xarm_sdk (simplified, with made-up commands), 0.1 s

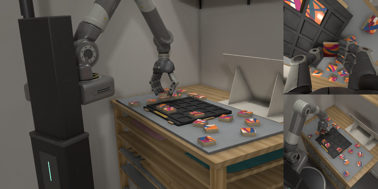R 556 -63 90, 0 2 -100, -7 100 2, 46, tips 0 -35 176, 30 33 178, 0 34 178, -30 33 178. Base. Camera -777 -997 482, 75 62 -24, 62 -78 -6
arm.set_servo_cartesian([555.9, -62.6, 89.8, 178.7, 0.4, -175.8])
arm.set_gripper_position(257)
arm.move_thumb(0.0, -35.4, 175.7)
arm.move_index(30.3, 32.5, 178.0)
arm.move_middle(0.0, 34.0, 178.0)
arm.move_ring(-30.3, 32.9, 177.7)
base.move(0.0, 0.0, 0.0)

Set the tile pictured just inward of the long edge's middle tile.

arm.set_servo_cartesian([529.6, -114.6, 89.7, 178.9, -0.1, -186.8])
arm.set_gripper_position(176)
arm.move_thumb(0.0, -30.8, 174.9)
arm.move_index(30.3, 30.3, 177.7)
arm.move_middle(0.0, 29.3, 177.1)
arm.move_ring(-30.3, 30.9, 177.2)
base.move(0.1, 0.0, 0.0)
